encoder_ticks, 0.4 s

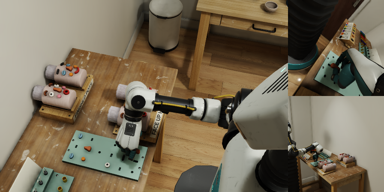R joints -5 36 110 73 -92 -74, 315 -278 50, -1 0 -100, -1 100 0, 1, tips 18 35 106, 18 58 108, 7 44 65, -10 41 58, -21 40 53. Torso joints 446. Base. Camera 140 286 1107, 15 -60 -78, -97 -25 1
1990,2457,3297,2875,998,1202,1,18,35,106,18,58,108,7,44,65,-10,41,58,-21,40,53,446,0,0,2048

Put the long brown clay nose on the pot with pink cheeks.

2059,2615,3208,3053,994,1168,0,18,39,104,19,54,106,7,45,65,-10,41,59,-21,41,52,446,0,0,2048
